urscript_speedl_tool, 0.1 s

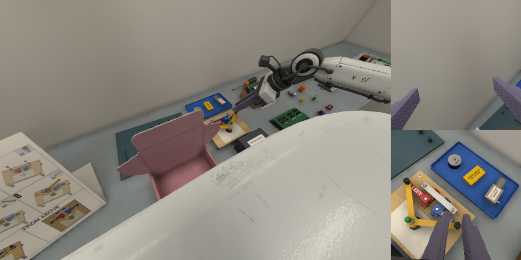R 184 401 413, -45 86 24, 46 0 89, 21. L -425 -4 68, 11 28 95, 98 13 -15, 128. Base. Head -30 54. Camera 510, 0 81 58, 100 0 0

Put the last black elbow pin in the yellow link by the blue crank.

speedl(in_tool([0.094, -0.111, -0.065, 0.35, -0.01, -0.58]), a=5) # right
rq_move(133) # right
speedl(in_tool([0.000, 0.000, 0.000, 0.00, 0.00, 0.00]), a=5) # left
rq_move(0) # left
set_base([0.000, 0.000, 0.00])
set_head([0.00, 0.00])
